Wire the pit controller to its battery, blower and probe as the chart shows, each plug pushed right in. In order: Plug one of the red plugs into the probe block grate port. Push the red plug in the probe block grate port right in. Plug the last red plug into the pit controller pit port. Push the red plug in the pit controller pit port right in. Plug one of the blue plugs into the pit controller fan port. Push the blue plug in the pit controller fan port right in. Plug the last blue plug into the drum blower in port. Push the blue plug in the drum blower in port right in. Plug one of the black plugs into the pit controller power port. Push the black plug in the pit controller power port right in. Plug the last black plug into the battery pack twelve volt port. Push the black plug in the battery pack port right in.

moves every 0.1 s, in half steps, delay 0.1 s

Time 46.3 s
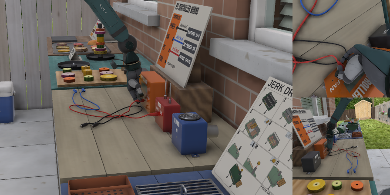C515 R497622671543575451482561577006t517531606i519558608m507546562e426498659

R486498492t500502500i499503500m500499505
R487498494500500502500m500498507
R491500495i500502500m500498507
Rm499499507
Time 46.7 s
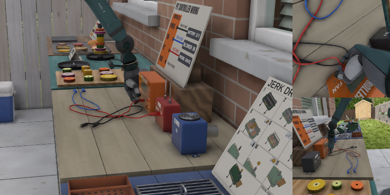C515 R494622669543575451482561577006t518532606i518561608m507544568e425496659

hold
R500498500500500500500
R500500500t500505500i500495500m500500502
R500502502
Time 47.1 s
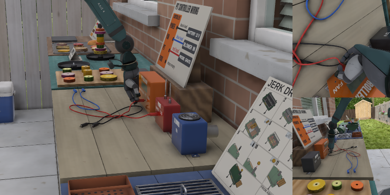C515 R494622669543575450482561577006t518532606i518562608m506543573e425496659

R502504502i500495499
R504504501i501494499
Rt500499499i500497498
Rt501506496i502492495m500500498
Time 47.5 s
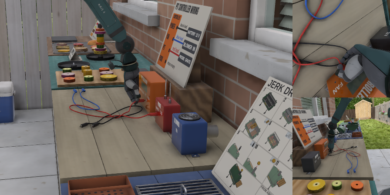C515 R494622669543575450482561577000t518536606i518557608m506543574e426497659

R504500501t502513492i503487491m500500497
R508498501t502517489i504484489m500500497
R511496502t502517489i504482488m500500497
R515496504t502516491i504483489m500500497
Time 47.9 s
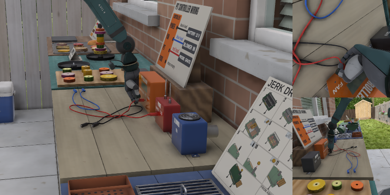C515 R494622669543575450481561577000t519538604i519554606m506543571e426497659

R517496503m500500497
R519494505t501516491m500500497
R521494504m500500497
hold
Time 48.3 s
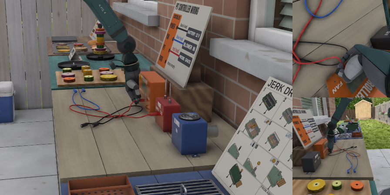C515 R495622669543576450481561577000t519539604i519554606m506543567e426498659

Ri504483489m500500497
hold
hold
R511496502500500500500t501514492i503485490m500501500
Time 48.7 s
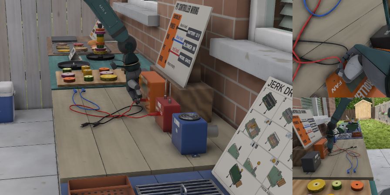C515 R496622670543575450481561577000t519539604i519554607m506543564e426499659

R506496501t500505499i501496496m500500502
R504498501t499494501i499508500m500500509
R500500500t499490503i498512501m500500509
Rt498489503i498512501m500501507
R496500503t499491502m500500502
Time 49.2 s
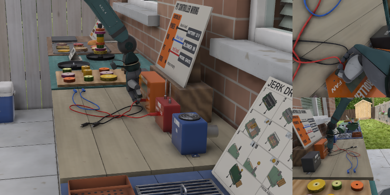C515 R496622670543575451481561577003t518534605i518560607m506543571e426498659

R487492504500498500500t500497500i500502500m500500501
R479482506500500500500
R468470503504512499500i500499500
R460462501508524497500t500501500
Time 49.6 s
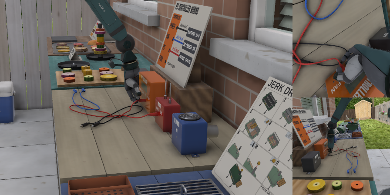C515 R494621670543575451481561577013t518527607i517567608m506543574e425495659

R457460499511530494500
R460466501513534494500
R457476511515536495500
R456486526515534495500
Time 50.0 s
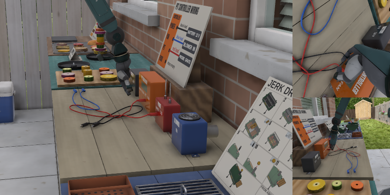C515 R485613671536578448500555583013t518528607i517567608m506543574e421482659

R454492536517534495500
R451496543519534495500
R449498545520532497500
R449500545522530496500
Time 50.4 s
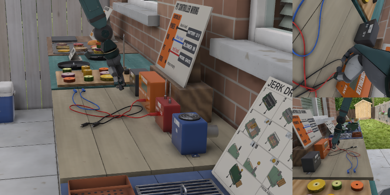C515 R474611678526583451524543587012t518528607i517567608m506543574e417476663

R451500547522532496500
R449500547524530498500
R448500550524528500500
R449500547524528500500
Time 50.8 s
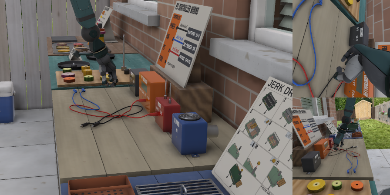C515 R463611688518590461545528585012t518528607i517567608m506543574e413473668

R449500547525528502500
R447502548527528503500
R447502546527528503500
R449502543527526503500
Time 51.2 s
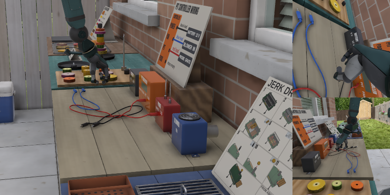C515 R452611698510596475562513577012t518528607i517567608m506543574e410472673

R449500545529526505500
R449500545530524507500
R449502545530524507500
R449504543530522509500
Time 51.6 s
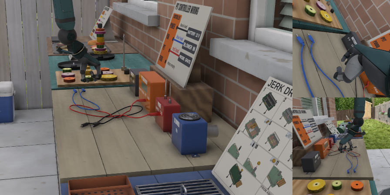C515 R441611708504600495576500565012t518528607i517567608m506543574e406472679

R449504543530522509500
R449508543530520511500
R453514543530520511500
R454520540531520513500
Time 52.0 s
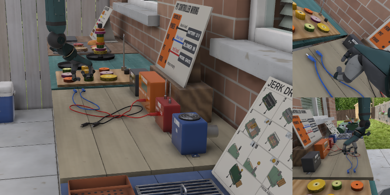C515 R431612718498599517586493551012t518528607i517567608m506543574e403475686

R461522533526516512500
R470520524520512511500
R480514516514508508500
R490508510507504503500
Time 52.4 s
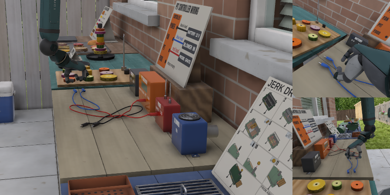C515 R422616726493593536592492538012t518528607i517567608m506543574e401483693

R495504505504502501500
R496502503
hold
hold
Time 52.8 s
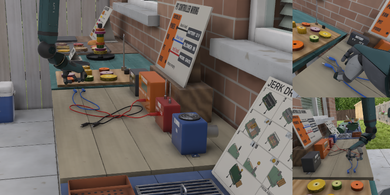C515 R421618727492592539593493536012t518528607i517567608m506543574e400485694

R500500500
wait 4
R502500502
hold
hold
hold
R497508509500498500500
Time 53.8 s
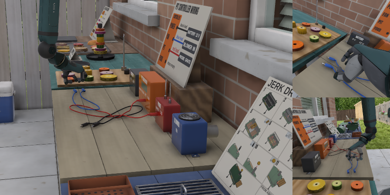C515 R421618728492592539593492536012t518528607i517567608m506543574e400485694

R497518519498496500500
R495530527498494500500
R493536532498492500500
R493536532498492498500
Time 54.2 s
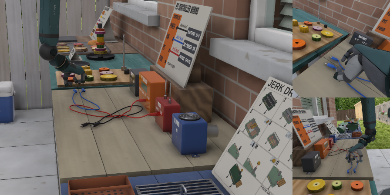C515 R420621731491592538592493539012t518528607i517567608m506543574e400488696

R495534527498492498500
R496530515
R499522506
R500516502
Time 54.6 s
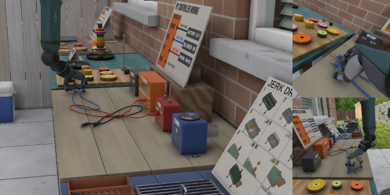C515 R419629737490593536590493543012t518528607i517567608m506543574e398495700

R500512500
hold
hold
R500508500
